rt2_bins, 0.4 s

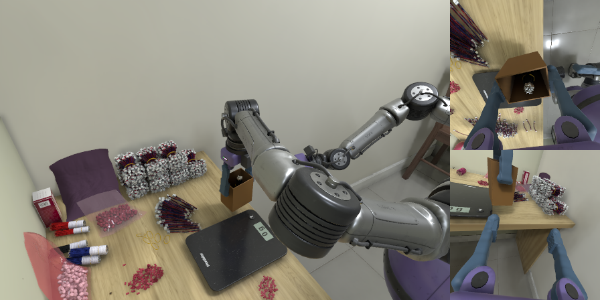R 462 320 61, 33 93 -17, 94 -34 0, 90. L 429 466 118, 1 0 -100, 14 -99 0, 74. Camera -54 796 649, 70 -41 -59, -50 -87 2

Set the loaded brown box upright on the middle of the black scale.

0 128 128 128 128 128 128 26 93 149 129 130 129 189 71
